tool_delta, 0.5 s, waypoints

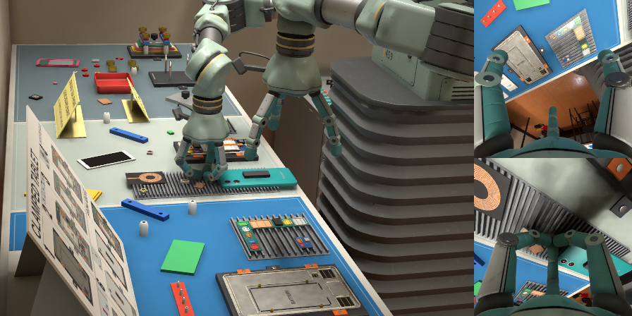R -29 681 1493, 0 100 0, 97 0 25, 3, tips 0 -11 133, 8 5 133, -8 4 133. L 109 475 1203, 0 100 0, -22 0 97, 142, tips 0 82 147, 71 -41 147, -71 -41 147. Base. Camera 696, 2 39 92, 100 -6 0

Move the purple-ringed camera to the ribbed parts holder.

R500500504500500500510t500495500i505503500m495503501 L500500500500500500500 B500500500
